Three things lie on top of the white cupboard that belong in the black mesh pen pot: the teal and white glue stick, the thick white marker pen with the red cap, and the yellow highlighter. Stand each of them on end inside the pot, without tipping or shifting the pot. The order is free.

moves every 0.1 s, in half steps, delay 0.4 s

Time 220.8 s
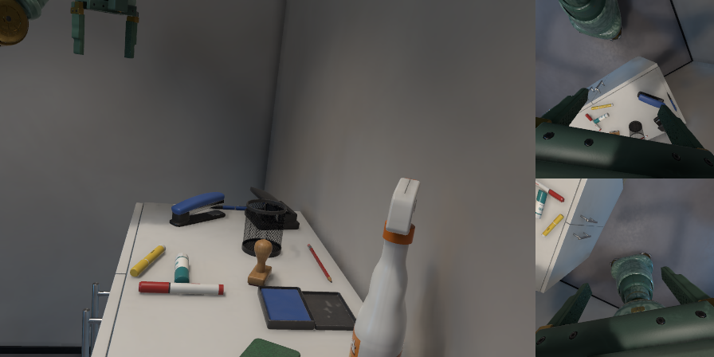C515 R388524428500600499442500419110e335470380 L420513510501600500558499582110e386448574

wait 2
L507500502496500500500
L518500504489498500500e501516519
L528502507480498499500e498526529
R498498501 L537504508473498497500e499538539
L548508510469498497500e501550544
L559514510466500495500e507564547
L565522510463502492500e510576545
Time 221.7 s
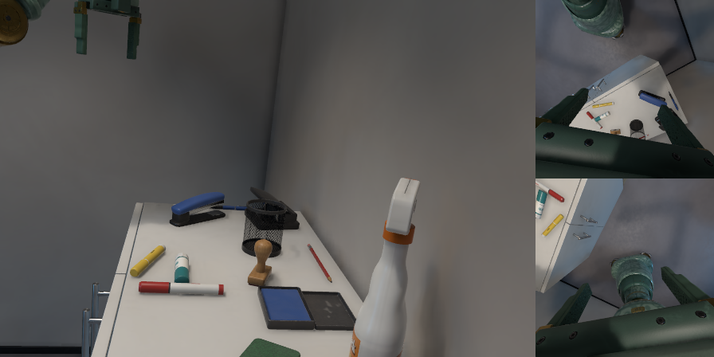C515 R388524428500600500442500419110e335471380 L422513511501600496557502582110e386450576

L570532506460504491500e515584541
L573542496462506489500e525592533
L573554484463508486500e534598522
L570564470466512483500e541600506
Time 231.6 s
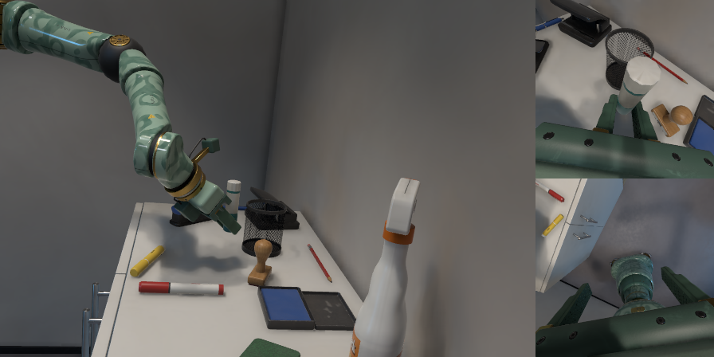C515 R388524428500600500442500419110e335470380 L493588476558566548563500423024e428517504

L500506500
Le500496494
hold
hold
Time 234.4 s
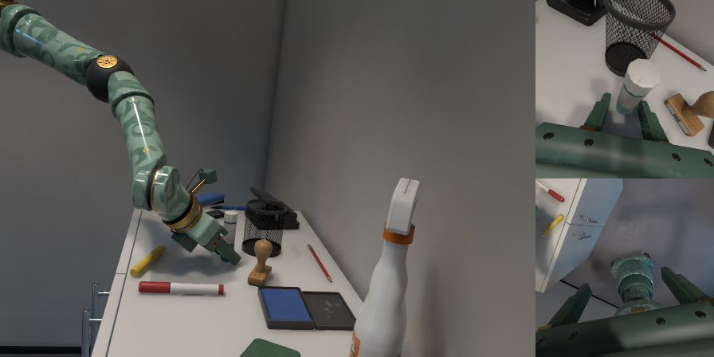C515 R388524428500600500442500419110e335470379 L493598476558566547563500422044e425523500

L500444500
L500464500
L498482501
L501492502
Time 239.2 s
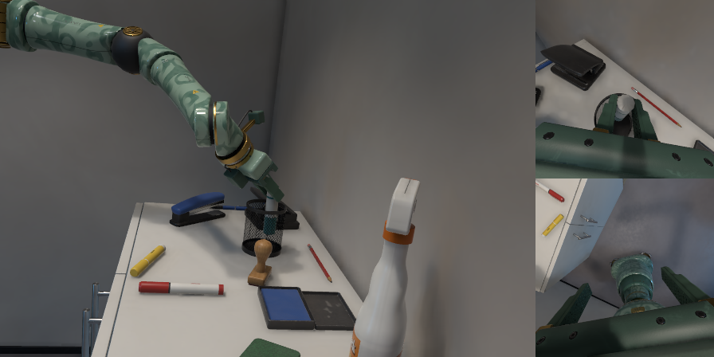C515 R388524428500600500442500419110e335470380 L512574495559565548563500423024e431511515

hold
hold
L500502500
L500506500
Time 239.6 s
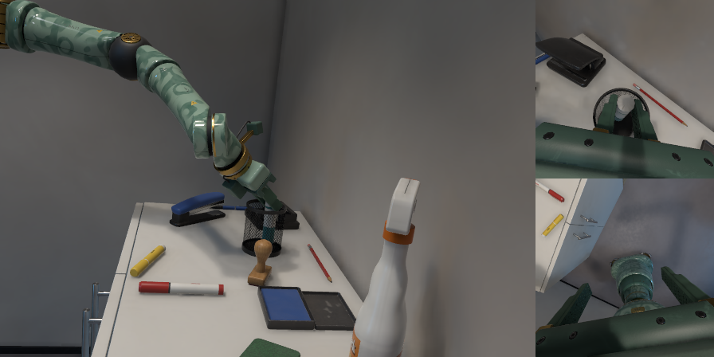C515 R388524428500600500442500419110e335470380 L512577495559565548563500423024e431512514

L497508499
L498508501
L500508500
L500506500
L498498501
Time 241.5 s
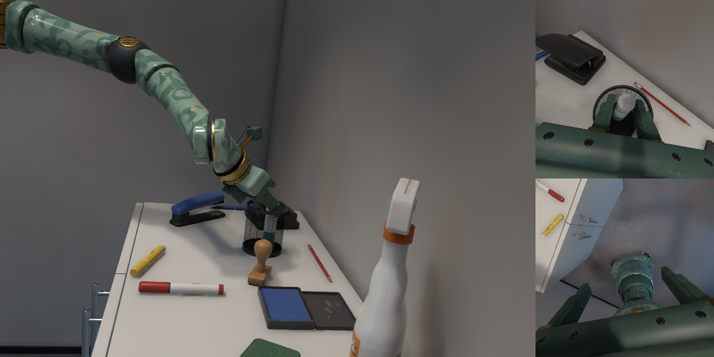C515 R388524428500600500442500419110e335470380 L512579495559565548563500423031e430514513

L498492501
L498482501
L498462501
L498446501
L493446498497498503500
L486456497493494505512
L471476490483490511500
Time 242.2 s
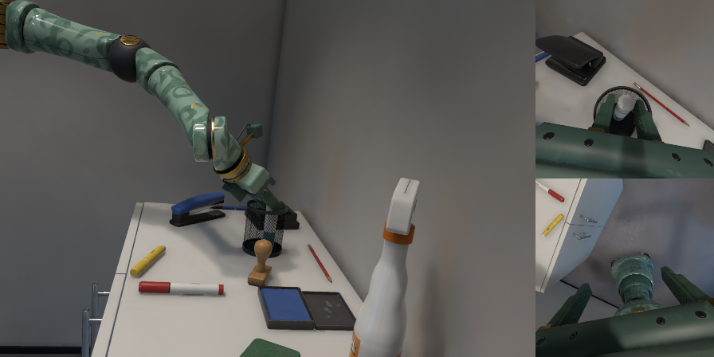C515 R388524428500600500442500419110e335470380 L512576495559565548563500423031e431511515

L451496484472484517500
L437506480465478521500
L428510478460474525500
L425512475457474527500e500482545
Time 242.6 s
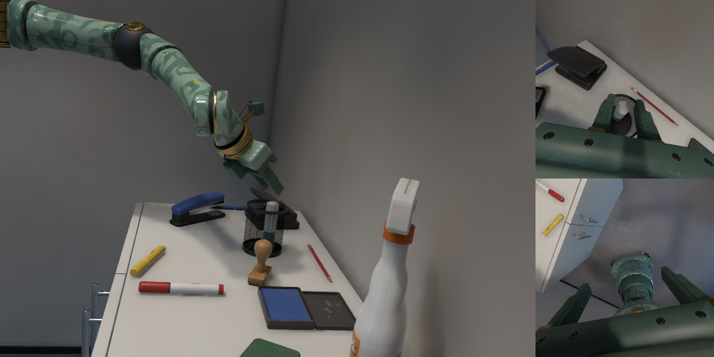C515 R388524428500600500442500419110e335470380 L510567494557568547565499424031e432506518

L425512475457474527500e497486550
L423512475457474529500
L423512477457474529500
L423514477455474527500
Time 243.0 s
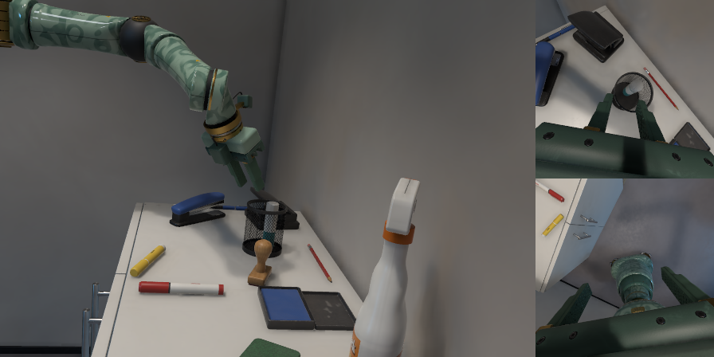C515 R388524428500600500442500419110e335470379 L498567490539585535576491436043e433503526

L423518475455474527500
L427532476459474528500
L433548476460476525500
L448558481469482520500
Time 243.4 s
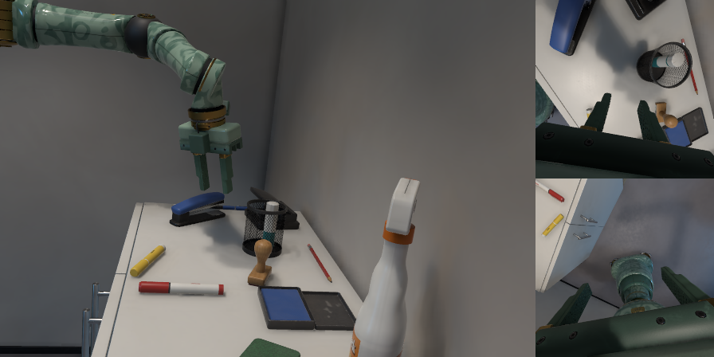C515 R388524428500600500442500419110e335470379 L481570484516598510589490455043e432501538

L464556490480488514500
L482542496488494507500
L493522498
hold
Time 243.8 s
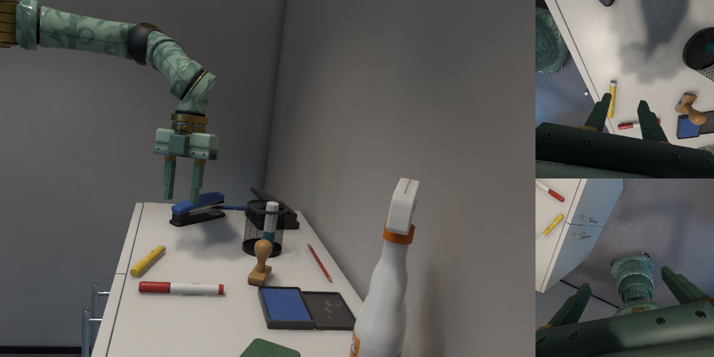C515 R388524428500600500442500419110e335470379 L464579478497597477597497477043e429508552

L498502501
hold
hold
L499502498
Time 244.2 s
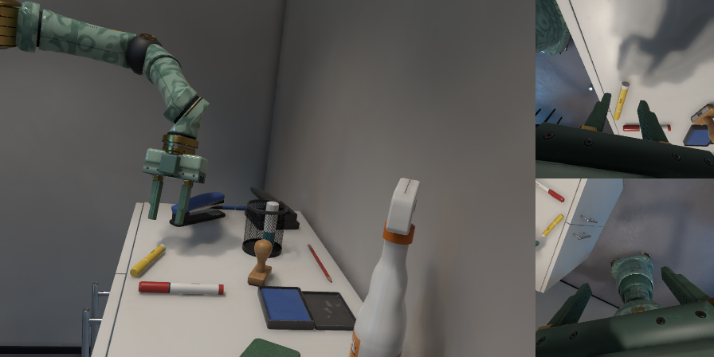C515 R388524428500600500442500419110e335470380 L461587477494595469598500481043e428512553

L498506494
L496516489
L497528486503498501500
L498536490
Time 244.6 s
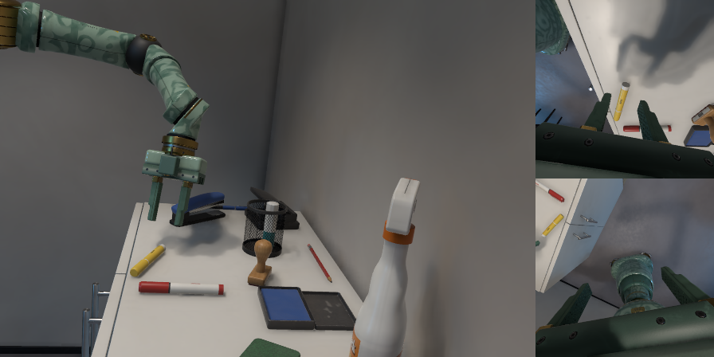C515 R388524428500600500442500419110e335470380 L461587478494595469598500481043e428512553

L498540494e503512484
L499538498
L500530500
L500520500
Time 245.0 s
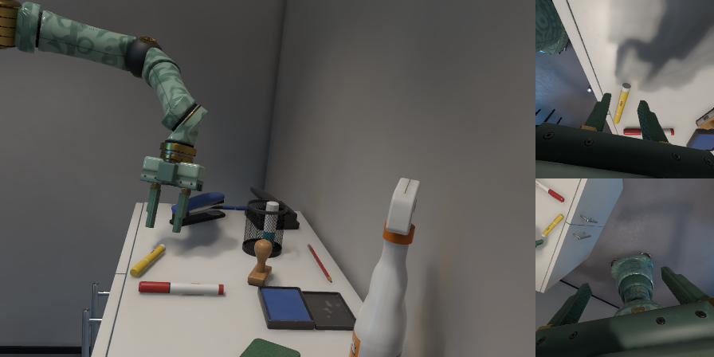C515 R388524428500600500442500419110e335470380 L460591475494595470598501481043e429514550

L497508499499500498466
L499502498
hold
hold
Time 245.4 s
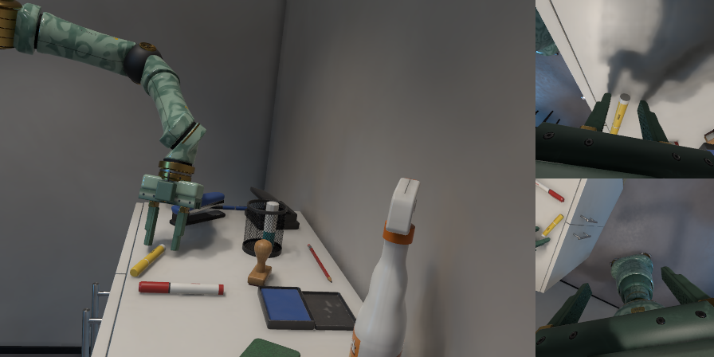C515 R388524428500600500442500419110e335470380 L460599475494595470598501482043e429517547

hold
L498492501
L498480501500502500504
L500452500503504497500
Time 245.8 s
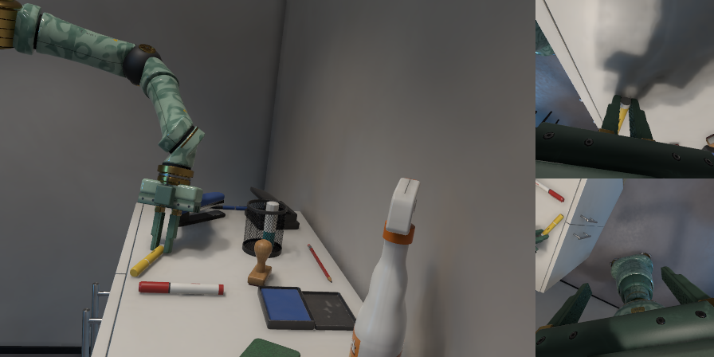C515 R388524428500600500442500419110e335470380 L460600474494595470598500482015e429517547

L503426501511506494500
L503404503520512486500
L505392502530518478500
L509404501538520471500e511436466
L511426502541524468500e512442451
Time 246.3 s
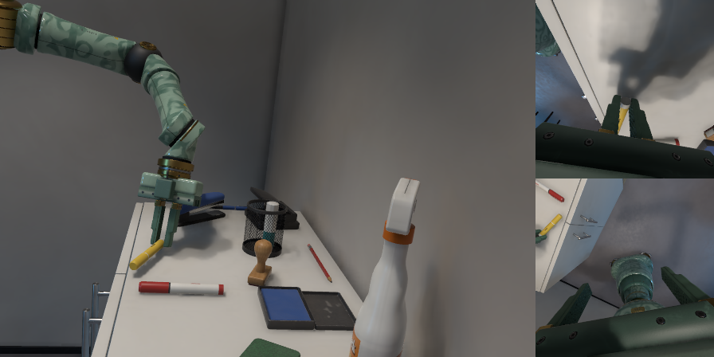C515 R388524428500600500442500419110e335470379 L460595474495596471598499480015e429515548

L511446502543524467500
L512456504543524467500
L511460502543524467500
L511460502543524467500
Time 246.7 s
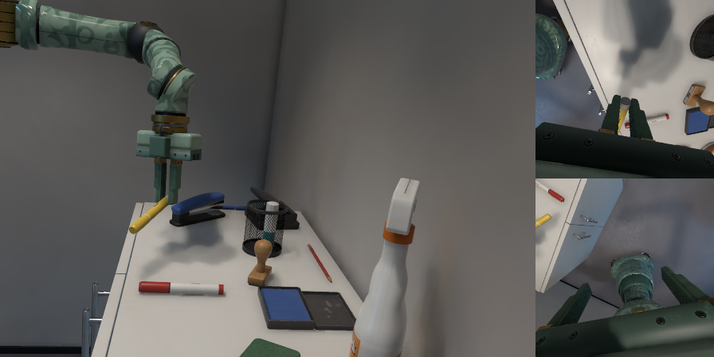C515 R388524428500600500442500419110e335470380 L462572475511599495593487465015e431500543

L511462502543526467500
L513462501541526468500
L512462504541524468500
L512462504541524466500
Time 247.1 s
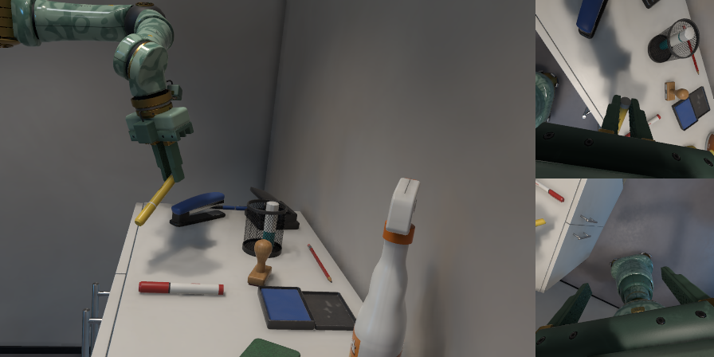C515 R388524428500600499442500419110e335470380 L465562475537590521580481443015e432493531

L511462502541524466500
L511462502541522468500
L511466502538520471500
L510470503532518476500
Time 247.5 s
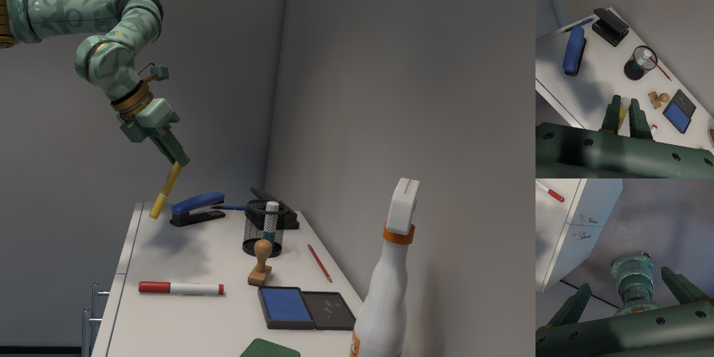C515 R388524428500600500442500419110e335470380 L468554475560571536565483426015e431489523

L505480502520512484500
L501490502510506492500
hold
L500498500502500499500
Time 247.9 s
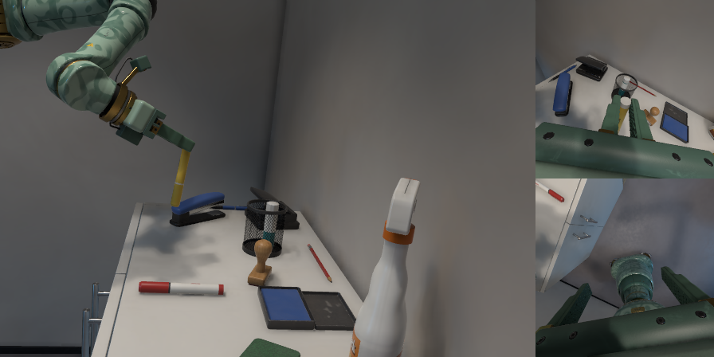C515 R388524428500600500442500419110e335470380 L470546475581542541547495412015e430485515

hold
hold
L498498501
L498496501
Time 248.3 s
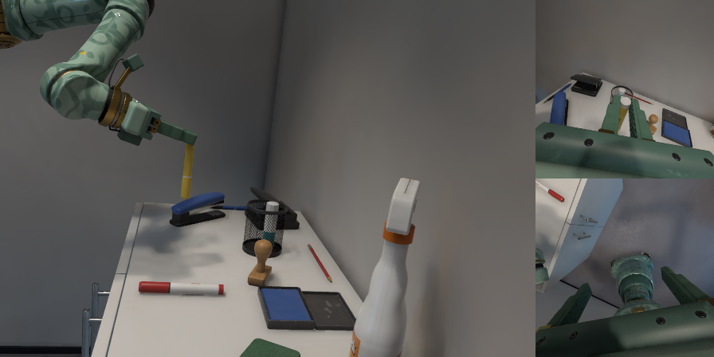C515 R388524428500600500442500419110e335470380 L471543475587531539541500409015e429484513

L501492502
L508492504
L524496513
L540498522e511524543
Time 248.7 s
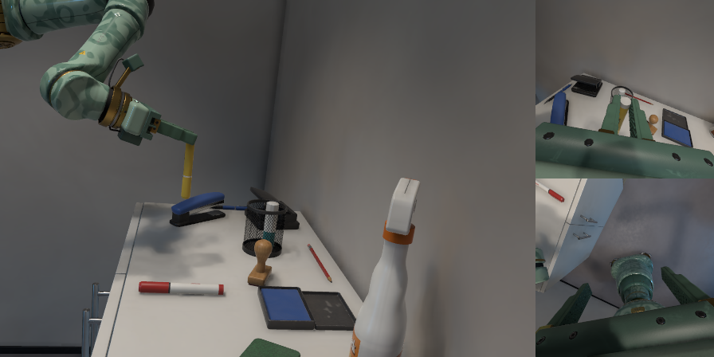C515 R388524428500600500442500419110e335470380 L471543475587531540541501409015e429484513

L555498529497502499500e514538555
L566500533e510534552
L571500536e507534548
L571498536e504528545
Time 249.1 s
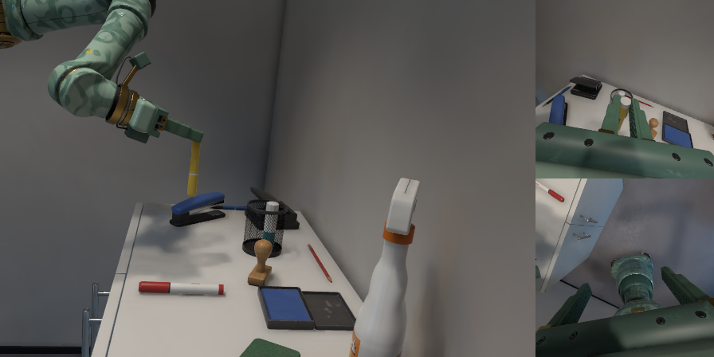C515 R388524428500600500442500419110e335470380 L476542478586531540542501409015e430487518

L571496536
L567498533
L557500528499502498500
L542504523
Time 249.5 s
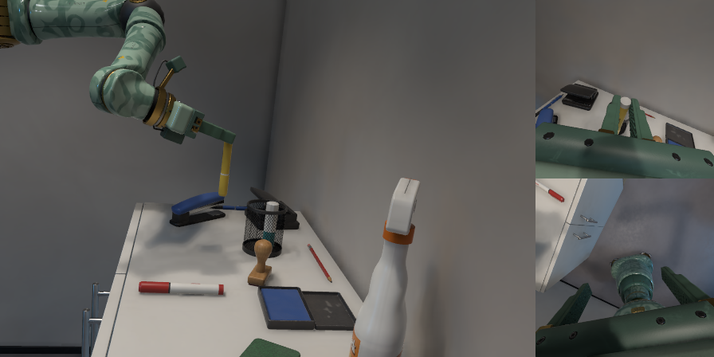C515 R388524428500600500442500419110e335470379 L490542485586531540542500409015e432492526

L524516513
L508532505
L501548502
L499558503
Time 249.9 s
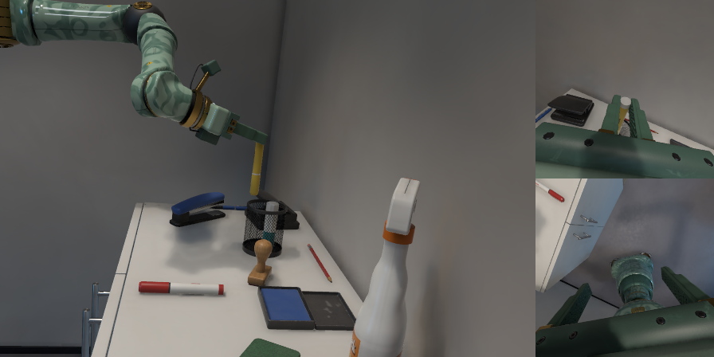C515 R388524428500600500442500419110e335470379 L505543493587530540542500409015e432496532

L503564509e500542496
L504564516e499542498
L502558512498500501500e498534494
L500548504
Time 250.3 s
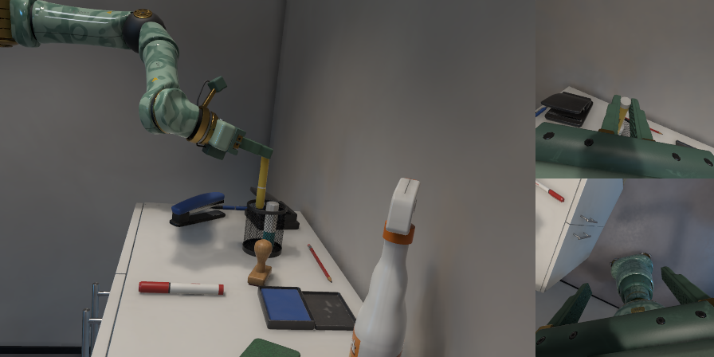C515 R388524428500600500442500419110e335470380 L506553493587530539541500409015e433501530

L497532499
L497516499
hold
hold
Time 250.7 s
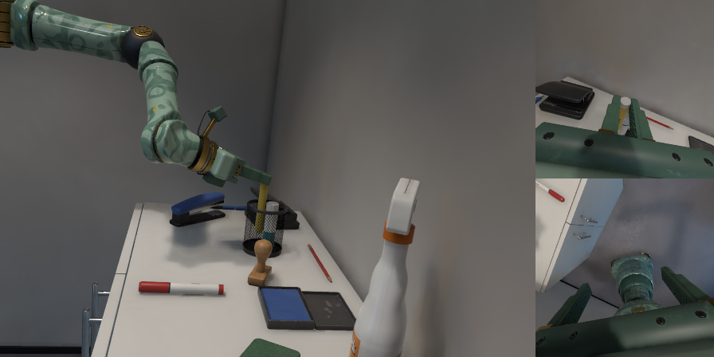C515 R388524428500600500442500419110e335470380 L507565496587530539541499409015e432508529

hold
hold
L500502500
L501506502
L498508501
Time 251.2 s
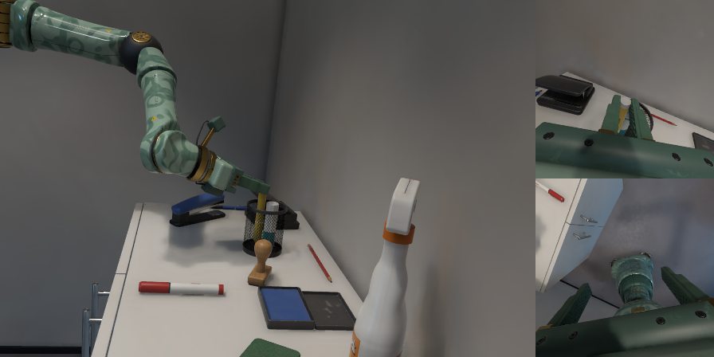C515 R388524428500600500442500419110e335470380 L507568496587531539541499409015e432510528

L498508501
L500508500
L500508500
L498508501
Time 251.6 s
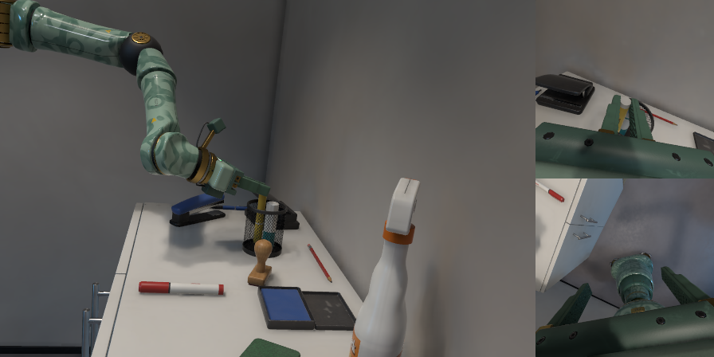C515 R388524428500600500442500419110e335470380 L507570496587531539541499409015e432511528

L498498501
hold
hold
hold
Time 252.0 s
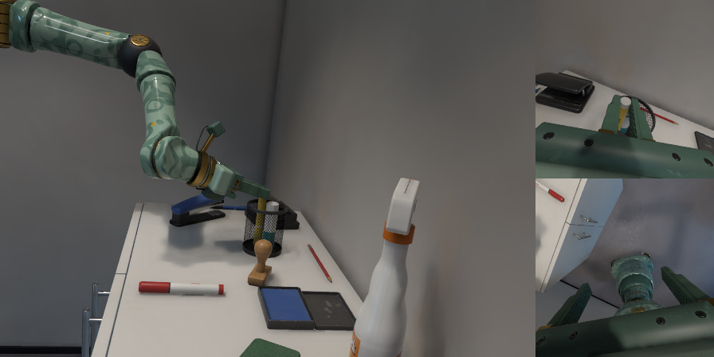C515 R387524428500600500442500419110e335470380 L507571496587530539541499409015e432512527

hold
hold
L500500500500500500510
L498498501500500500507
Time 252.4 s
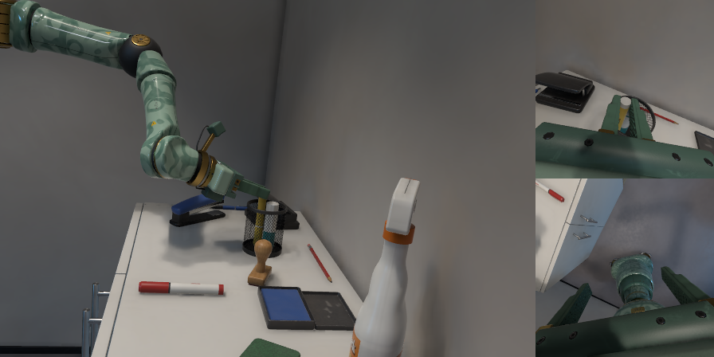C515 R388524428500600500442500419110e335470380 L507570496587531539541499409015e432512527

hold
hold
hold
hold
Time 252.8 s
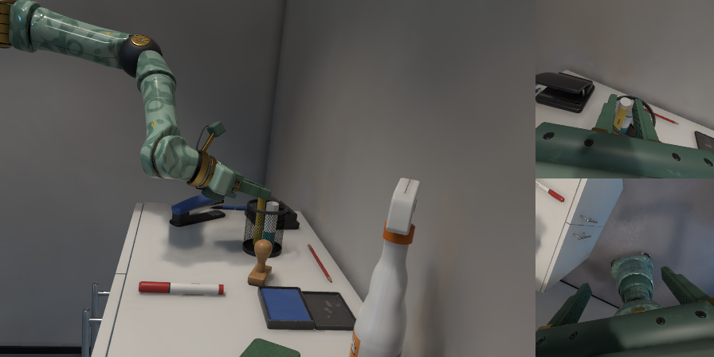C515 R388524428500600500442500419110e335470380 L507571496587531539541499409022e432512527

hold
hold
hold
hold
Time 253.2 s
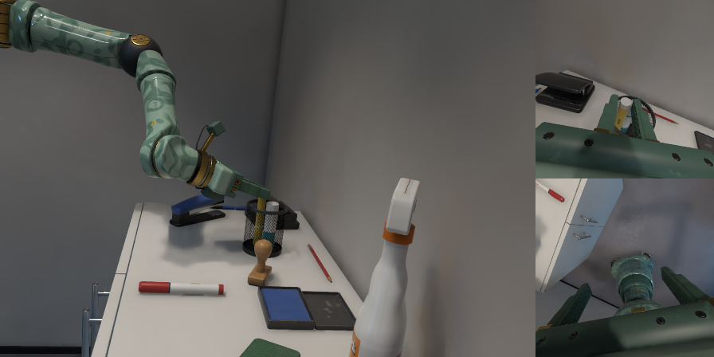C515 R388524428500600500442500419110e335470380 L507570496587531539541499409022e432512527

L500492500
L500482500
L498464501
L497450499
L494452496
L488462485499502503522
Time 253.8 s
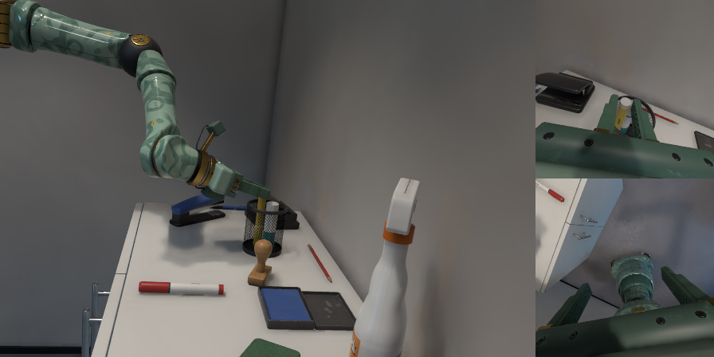C515 R388524428500600500442500419110e335470380 L507570496587531539541499409022e432512527

L472488464499506509500
L454510444498508511500
L441524428497508514500e501500461
L433530416496510518500
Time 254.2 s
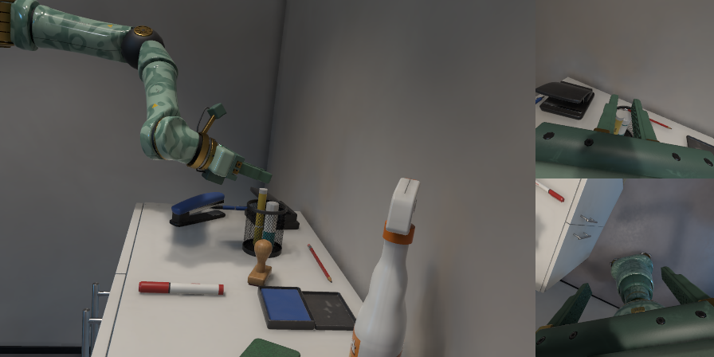C515 R388524428500600500442500419110e335470380 L506560495587531539541499409023e433506531

L429532411494510519500
L429532411494510519500
L430530413494512519500
L430532413494512519500e490508444
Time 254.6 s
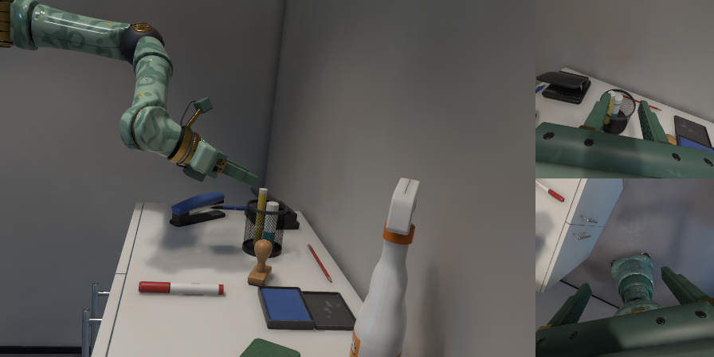C515 R388524428500600500442500419110e335470380 L497562484586539534536501407044e433506527

L431532412494510519500
L431532412494510519500
L432538414494512517500
L437542421495512517500
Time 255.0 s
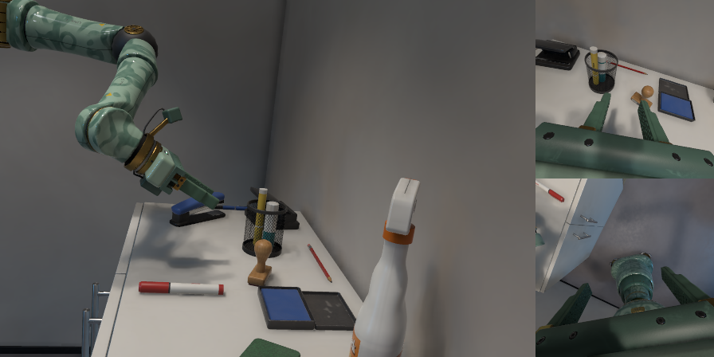C515 R388524428500600500442500419110e335470380 L480570461581554524527502404044e431509512

L450548440497508514500
L466548459497506510500
L482534479
L493518494
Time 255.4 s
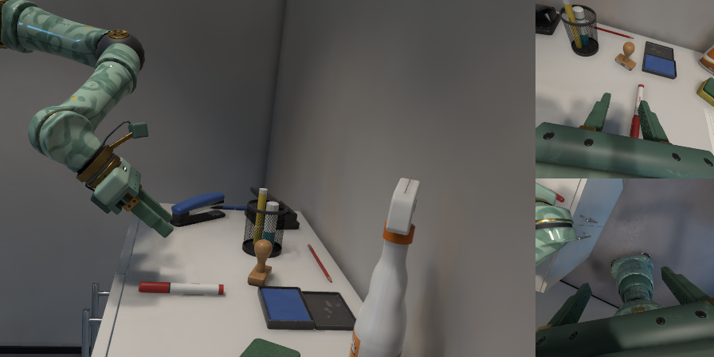C515 R388524428500600500442500419110e335470380 L466577444575564516520501402044e428512502

L499506498498500501500
L500500500
hold
hold
